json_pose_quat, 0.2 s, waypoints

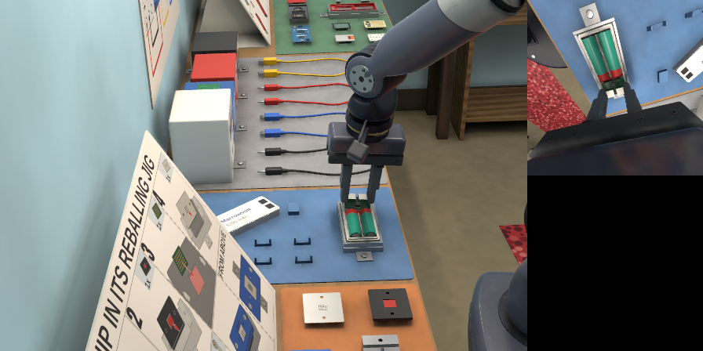R 335 -204 42, 9 -10 -99, 99 12 8, 31. Camera 349 830 695, 11 -85 -51, -99 -11 -4
{"arm": {"position": [0.335, -0.204, 0.042], "rotation": [0.067, 0.664, 0.745, -0.005], "gripper": 0.031}}

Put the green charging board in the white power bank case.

{"arm": {"position": [0.335, -0.204, 0.040], "rotation": [0.075, 0.664, 0.744, -0.005], "gripper": 0.026}}
